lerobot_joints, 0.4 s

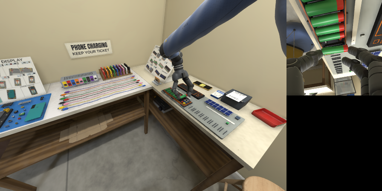R joints 131 -11 -146 83 -71 60 -153, 753 -21 68, -28 -40 -87, 63 -76 14, 53, tips 0 -39 177, 15 42 178, -15 30 177. Torso joints 445. Camera 137 32 475, 74 31 -60, 38 -92 0
{"j1.pos": 130.7, "j2.pos": -11.1, "j3.pos": -146.0, "j4.pos": 83.1, "j5.pos": -71.5, "j6.pos": 60.2, "j7.pos": -153.5, "grip.pos": 35, "thumb_x.pos": 0.0, "thumb_y.pos": -39.0, "thumb_z.pos": 176.8, "index_x.pos": 15.2, "index_y.pos": 42.2, "index_z.pos": 178.5, "middle_x.pos": -15.2, "middle_y.pos": 30.4, "middle_z.pos": 177.4, "t1.pos": 445.1}

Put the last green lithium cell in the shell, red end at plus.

{"j1.pos": 130.3, "j2.pos": -11.3, "j3.pos": -146.1, "j4.pos": 82.7, "j5.pos": -72.3, "j6.pos": 60.3, "j7.pos": -158.2, "grip.pos": 25, "thumb_x.pos": 0.0, "thumb_y.pos": -34.0, "thumb_z.pos": 175.9, "index_x.pos": 15.2, "index_y.pos": 33.1, "index_z.pos": 177.4, "middle_x.pos": -15.2, "middle_y.pos": 31.5, "middle_z.pos": 177.4, "t1.pos": 444.8}
